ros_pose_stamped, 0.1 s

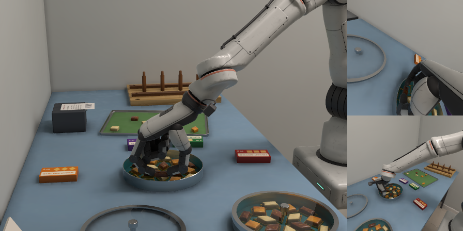R 649 166 37, 0 0 -100, 97 -23 0, 14, tips 24 41 155, 25 90 157, 9 63 91, -15 60 82, -31 59 74. Base. Camera 777 1225 526, -14 -94 -30, -99 15 0
pose: {position: {x: 0.6486, y: 0.1659, z: 0.0365}, orientation: {x: -0.783, y: -0.622, z: 0.001, w: 0.000}}
gripper: {position: 0.0143}
thumb: {thumb_x: 0.0240, thumb_y: 0.0413, thumb_z: 0.1546}
index: {index_x: 0.0250, index_y: 0.0902, index_z: 0.1565}
middle: {middle_x: 0.0090, middle_y: 0.0635, middle_z: 0.0914}
ring: {ring_x: -0.0145, ring_y: 0.0600, ring_z: 0.0816}
little: {little_x: -0.0309, little_y: 0.0586, little_z: 0.0738}
base: {forward: 0.0000, left: 0.0000, turn_left: 0.000}

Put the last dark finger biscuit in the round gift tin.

pose: {position: {x: 0.6492, y: 0.1660, z: 0.0294}, orientation: {x: -0.777, y: -0.629, z: -0.002, w: 0.002}}
gripper: {position: 0.0000}
thumb: {thumb_x: 0.0242, thumb_y: 0.0451, thumb_z: 0.1534}
index: {index_x: 0.0256, index_y: 0.0865, index_z: 0.1552}
middle: {middle_x: 0.0090, middle_y: 0.0636, middle_z: 0.0919}
ring: {ring_x: -0.0147, ring_y: 0.0599, ring_z: 0.0819}
little: {little_x: -0.0304, little_y: 0.0585, little_z: 0.0737}
base: {forward: -0.0001, left: 0.0002, turn_left: 0.000}
